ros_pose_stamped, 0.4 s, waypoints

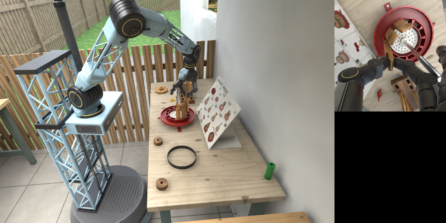R 590 251 219, -9 3 -100, -94 34 10, 3, tips 0 -13 175, 30 95 176, 0 13 177, -30 95 176. Base. Camera 641 -891 829, -14 83 -54, 99 12 -6
pose: {position: {x: 0.5897, y: 0.2513, z: 0.2189}, orientation: {x: 0.575, y: -0.817, z: -0.037, w: 0.030}}
gripper: {position: 0.0030}
thumb: {thumb_x: 0.0000, thumb_y: -0.0133, thumb_z: 0.1753}
index: {index_x: 0.0303, index_y: 0.0950, index_z: 0.1763}
middle: {middle_x: 0.0000, middle_y: 0.0130, middle_z: 0.1774}
ring: {ring_x: -0.0303, ring_y: 0.0951, ring_z: 0.1759}
base: {forward: 0.0000, left: 0.0000, turn_left: 0.000}

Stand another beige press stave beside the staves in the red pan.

pose: {position: {x: 0.5890, y: 0.2515, z: 0.1782}, orientation: {x: 0.575, y: -0.817, z: -0.037, w: 0.026}}
gripper: {position: 0.0000}
thumb: {thumb_x: 0.0000, thumb_y: -0.0005, thumb_z: 0.1697}
index: {index_x: 0.0303, index_y: 0.0949, index_z: 0.1765}
middle: {middle_x: 0.0000, middle_y: -0.0071, middle_z: 0.1678}
ring: {ring_x: -0.0303, ring_y: 0.0948, ring_z: 0.1760}
